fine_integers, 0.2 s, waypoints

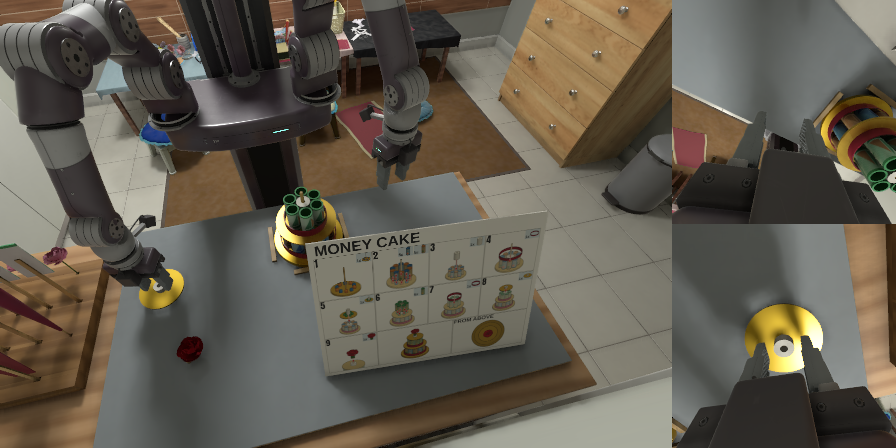R 437 -286 43, 0 0 -100, -22 -98 0, 42. L 372 299 175, 0 -1 -100, 34 -94 1, 44. Base. Camera 868 65 725, -58 11 -81, 23 97 -3
43667,-28637,4261,31198,-3401,-42,4205,37249,29945,17496,30873,5438,14,4397,0,0,0

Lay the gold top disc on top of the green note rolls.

43700,-28573,3300,31159,-3392,-7,4205,37239,29941,17499,30869,5437,18,4397,0,1,-1
